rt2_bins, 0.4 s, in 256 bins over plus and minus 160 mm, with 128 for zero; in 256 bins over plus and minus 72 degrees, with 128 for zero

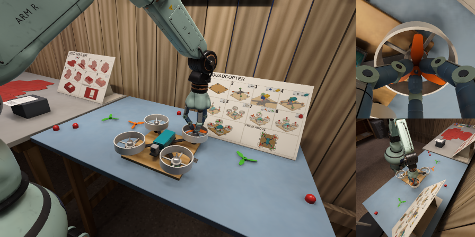R 453 -274 86, 0 -2 -100, 2 -100 2, 10, tips 0 -12 146, 12 7 146, -12 7 147. Base. Camera -109 -419 406, 83 33 -45, 40 -92 7

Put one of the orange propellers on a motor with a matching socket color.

0 128 128 123 128 128 128 255 128 128 128 128 128 128 128 128 128 128 128 128
